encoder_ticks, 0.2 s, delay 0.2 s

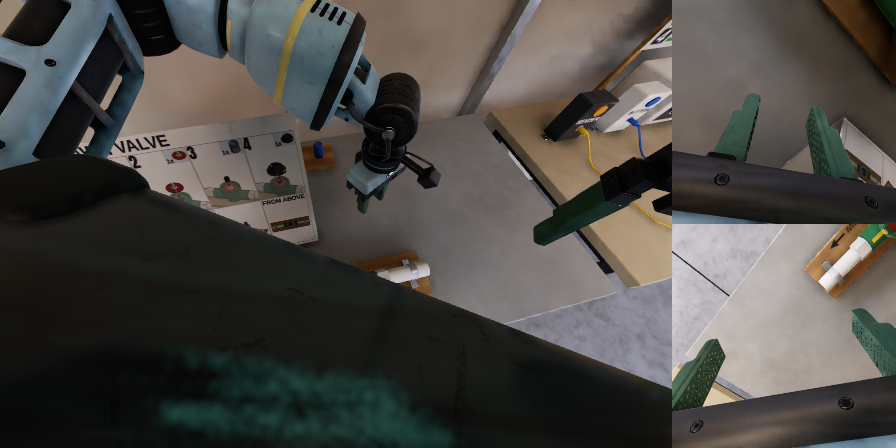R joints 122 46 -62 130 -63 111 -90, 329 -192 340, -1 0 -100, 0 100 0, 110. L joints 131 19 -116 106 -79 67 -35, 441 55 133, -1 0 -100, -89 45 1, 41. Torso joints 426. Base. Head 22 62. Camera 163 24 535, 43 17 -88, 37 -93 0
3435,2571,1339,3526,1331,3314,1028,110,3537,2259,731,3253,1147,2806,1649,41,426,0,0,2048,2297,2754

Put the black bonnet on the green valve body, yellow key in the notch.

3439,2570,1341,3525,1334,3316,1029,110,3511,2284,723,3059,1189,2839,1454,47,425,0,0,2048,2297,2754
